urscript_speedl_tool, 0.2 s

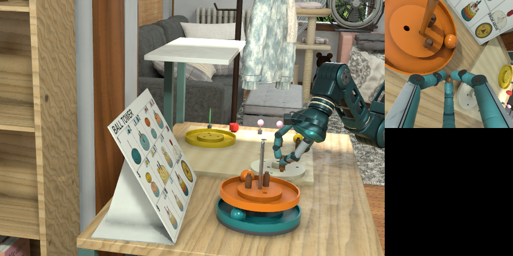R 250 451 1366, -47 84 26, 2 -28 96, 12, tips 0 -14 152, 12 7 152, -13 7 152. Base. Camera 585, 1 27 96, 100 -3 0

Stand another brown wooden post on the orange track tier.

speedl(in_tool([0.092, -0.200, -0.038, 0.25, 0.14, -0.40]), a=5)
rq_move(255)
set_thumb([0.000, 0.000, 0.000])
set_index([0.000, 0.000, 0.000])
set_middle([0.000, 0.000, 0.000])
set_base([0.000, 0.000, 0.00])
